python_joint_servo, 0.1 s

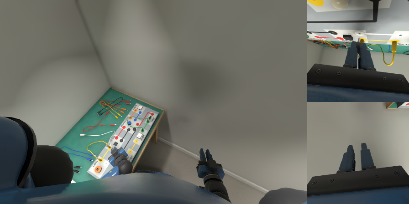R joints 0 -62 144 0 -21 0, 283 -216 255, 87 0 -49, 0 100 0, 18. L joints -37 -40 115 -49 -79 100, 257 288 80, 45 58 -68, -79 62 0, 10. Torso joints 805. Base. Camera 101 11 900, 57 9 -82, 16 -99 0
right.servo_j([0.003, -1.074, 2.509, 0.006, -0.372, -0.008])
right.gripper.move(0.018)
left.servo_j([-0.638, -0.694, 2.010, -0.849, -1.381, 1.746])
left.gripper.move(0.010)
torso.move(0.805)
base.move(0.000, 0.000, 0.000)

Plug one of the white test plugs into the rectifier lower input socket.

right.servo_j([0.012, -1.073, 2.509, 0.027, -0.373, -0.032])
left.servo_j([-0.640, -0.685, 1.994, -0.843, -1.380, 1.746])
left.gripper.move(0.000)
